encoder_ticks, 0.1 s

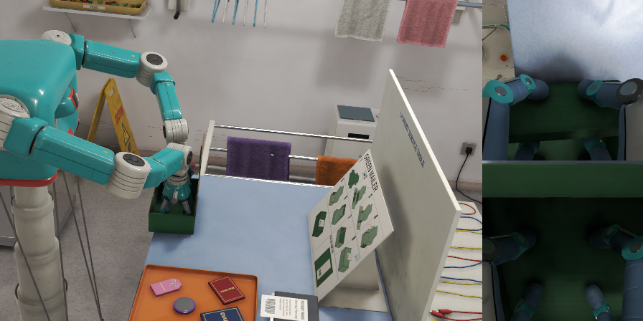R joints 69 23 -81 78 74 -76 -62, 451 -59 15, 0 0 -100, -67 74 0, 67, tips 0 -40 123, 40 0 123, 0 41 123, -37 0 123. L joints 75 27 -88 86 -105 71 119, 455 70 34, 8 1 -100, 74 67 7, 42, tips 0 28 122, 26 0 121, 0 -28 121, -26 0 121. Torso joints 559. Base. Camera 481 -1591 1087, 9 87 -49, 99 -5 9
2835,2305,1128,2941,2890,1181,1348,67,0,-40,123,40,0,123,0,41,123,-37,0,123,2907,2354,1043,3023,854,2853,3398,42,0,28,122,26,0,121,0,-28,121,-26,0,121,559,0,0,2048

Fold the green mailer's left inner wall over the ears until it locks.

2823,2297,1114,2930,2873,1194,1351,66,0,-39,123,31,0,124,0,39,124,-44,0,124,2908,2368,1024,3067,772,2833,3471,24,0,25,121,20,0,119,0,-21,119,-20,0,119,558,0,0,2048
